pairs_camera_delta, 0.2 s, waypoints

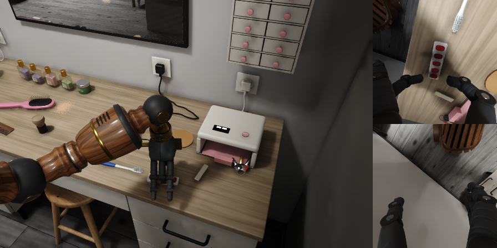R 44 643 337, 0 75 66, -41 -60 69, 126, tips 0 -75 145, 23 74 147, 0 74 147, -23 74 147. L -61 145 841, 5 78 63, 7 -63 77, 43, tips 0 31 129, 23 -100 131, 0 -29 131, -23 -102 129. Camera 1492, 0 -75 -66

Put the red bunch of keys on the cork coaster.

R: position x=+0 y=+0 z=+0 | L: position x=+37 y=-7 z=-7 rotation rx=-1.1 ry=-8.6 rz=-14.6 grip=+1 thumb thumb_x=+0 thumb_y=+0 thumb_z=+0 index index_x=+0 index_y=-4 index_z=-4 middle middle_x=+0 middle_y=+0 middle_z=+0 ring ring_x=+0 ring_y=+0 ring_z=+0
